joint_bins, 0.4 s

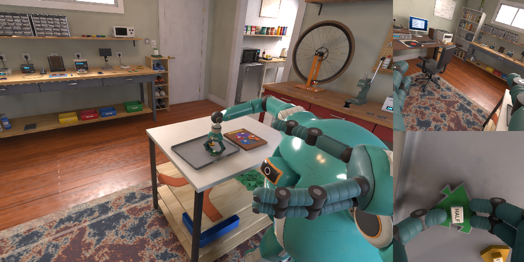R joints -15 83 6 107 -101 75 -140, 279 -534 11, 0 -1 -100, 89 -46 0, 26, tips 0 -23 129, 12 21 131, -12 21 131. L joints 7 77 73 143 96 -66 138, 308 290 539, 90 -43 -7, -40 -88 24, 126, tips 0 75 145, 12 -74 147, -12 -74 147. Torso joints 477. Base. Camera 425 523 693, -3 -89 -45, -100 1 5

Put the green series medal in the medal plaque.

128 128 128 128 128 128 128 30 128 133 129 128 124 128 128 124 128 128 128 128 128 128 128 128 255 128 128 128 128 128 128 128 128 128 128 128 128 128
